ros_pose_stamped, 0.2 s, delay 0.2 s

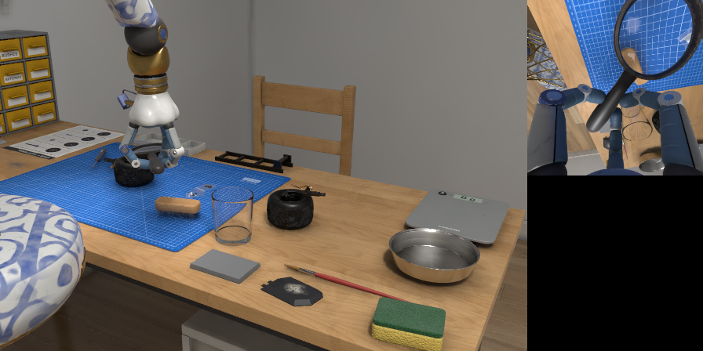R 353 357 133, 3 4 -100, 99 10 3, 19, tips 0 -23 132, 12 8 130, -13 9 130. Camera 304 -654 483, 23 91 -35, 97 -24 0
pose: {position: {x: 0.3529, y: 0.3571, z: 0.1330}, orientation: {x: -0.671, y: -0.741, z: -0.024, w: 0.001}}
gripper: {position: 0.0193}
thumb: {thumb_x: 0.0000, thumb_y: -0.0232, thumb_z: 0.1324}
index: {index_x: 0.0121, index_y: 0.0078, index_z: 0.1299}
middle: {middle_x: -0.0126, middle_y: 0.0088, middle_z: 0.1300}

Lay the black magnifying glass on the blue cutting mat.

pose: {position: {x: 0.3021, y: 0.3888, z: 0.0486}, orientation: {x: -0.615, y: -0.788, z: -0.022, w: 0.005}}
gripper: {position: 0.0038}
thumb: {thumb_x: 0.0000, thumb_y: -0.0092, thumb_z: 0.1234}
index: {index_x: 0.0100, index_y: -0.0020, index_z: 0.1248}
middle: {middle_x: -0.0123, middle_y: 0.0000, middle_z: 0.1278}
